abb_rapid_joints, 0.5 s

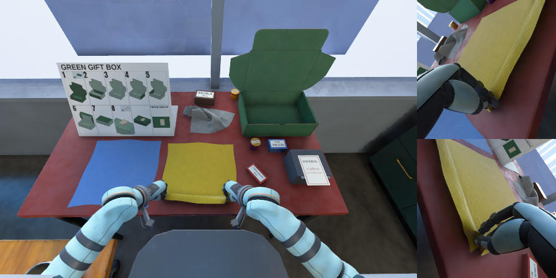R joints -3 21 -40 119 24 -76 37, 299 -76 821, 0 0 -100, 86 50 0, 0, tips 17 37 104, 20 48 104, 3 40 105. L joints -11 28 -27 122 35 -70 23, 299 159 822, 1 -1 -100, -87 49 -1, 0, tips 11 -45 101, 17 -33 102, 1 -43 105. Torso joints 343. Base. Head 0 52. Camera 85 0 1464, 58 0 -81, 0 -100 0
T_ROB_R: MoveAbsJ [-3.5,21.4,-40.5,118.8,24.2,-76.0,37.4], vmax, fine, tool0;
T_ROB_R: g_MoveTo 0.0;
T_ROB_R: Set_thumb [16.5,37.1,103.7];
T_ROB_R: Set_index [20.0,47.7,104.2];
T_ROB_R: Set_middle [3.2,40.5,105.4];
T_ROB_L: MoveAbsJ [-11.2,27.6,-27.1,122.4,34.5,-69.6,23.4], vmax, fine, tool0;
T_ROB_L: g_MoveTo 0.0;
T_ROB_L: Set_thumb [10.6,-45.1,100.6];
T_ROB_L: Set_index [17.1,-33.2,101.9];
T_ROB_L: Set_middle [1.1,-43.1,104.5];
Set_torso [342.9];
Set_base [0.0,0.0,0.0];
Set_head [-0.1,52.1];

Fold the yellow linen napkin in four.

T_ROB_R: MoveAbsJ [0.0,17.8,-35.7,123.3,34.0,-91.2,41.0], vmax, fine, tool0;
T_ROB_R: Set_thumb [17.7,67.5,85.3];
T_ROB_R: Set_index [16.3,29.5,95.0];
T_ROB_R: Set_middle [4.5,28.7,98.5];
T_ROB_L: MoveAbsJ [-6.1,26.4,-24.1,127.2,43.7,-85.8,31.9], vmax, fine, tool0;
T_ROB_L: Set_thumb [16.9,-67.4,86.1];
T_ROB_L: Set_index [14.0,-18.1,92.0];
T_ROB_L: Set_middle [3.8,-33.6,98.8];
Set_base [-0.2,-0.2,0.0];
